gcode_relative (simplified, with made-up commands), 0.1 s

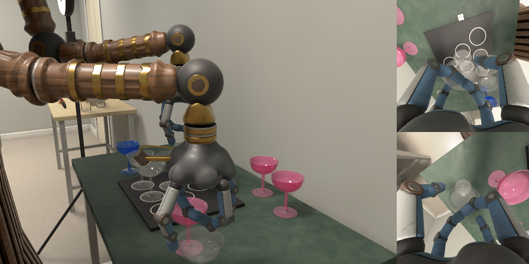R 340 -472 141, 0 1 -100, 97 26 0, 115, tips 0 -67 179, 8 0 149, 0 67 179, -8 0 148. L 475 -95 218, -1 1 -100, -86 -50 0, 83, tips 0 49 179, 8 0 148, 0 -53 180, -8 0 149. Base. Camera 78 -973 486, 44 86 -26, 89 -46 -1

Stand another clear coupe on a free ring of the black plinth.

T2 G91 G1 X0.0 Y-0.2 Z-17.0 A0.0 B0.0 C0.0 S68.2
